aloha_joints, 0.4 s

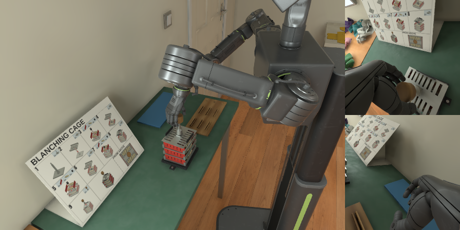R joints 80 93 -118 120 66 -9 31, 400 -325 131, 7 36 -93, 98 17 14, 18, tips 14 18 90, 14 61 92, 5 37 62, -9 34 55, -18 33 50. L joints 112 6 -120 109 92 -71 143, 412 -26 216, -24 -24 -94, -67 -66 34, 46, tips 12 -10 104, 17 -69 106, 3 -68 106, -10 -69 102, -23 -71 92. Torso joints 848. Base. Camera 280 813 855, 15 -79 -59, -99 -14 -5
[1.958, 0.106, -2.088, 1.900, 1.611, -1.247, 2.494, 0.57, 0.012, -0.010, 0.104, 0.017, -0.069, 0.106, 0.003, -0.068, 0.106, -0.010, -0.069, 0.102, -0.023, -0.071, 0.092, 1.402, 1.631, -2.055, 2.088, 1.154, -0.161, 0.536, 0.22, 0.014, 0.018, 0.090, 0.014, 0.061, 0.092, 0.005, 0.037, 0.062, -0.009, 0.034, 0.055, -0.018, 0.033, 0.050, 0.848, 0.000, 0.000, 0.000]

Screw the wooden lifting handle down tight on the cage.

[1.959, 0.101, -2.089, 1.895, 1.620, -1.252, 2.516, 0.55, 0.012, -0.012, 0.104, 0.017, -0.070, 0.106, 0.003, -0.066, 0.106, -0.010, -0.067, 0.102, -0.023, -0.069, 0.092, 1.402, 1.631, -2.055, 2.089, 1.155, -0.161, 0.535, 0.22, 0.015, 0.018, 0.090, 0.014, 0.061, 0.092, 0.005, 0.037, 0.062, -0.009, 0.034, 0.055, -0.018, 0.033, 0.050, 0.848, 0.000, 0.000, 0.000]
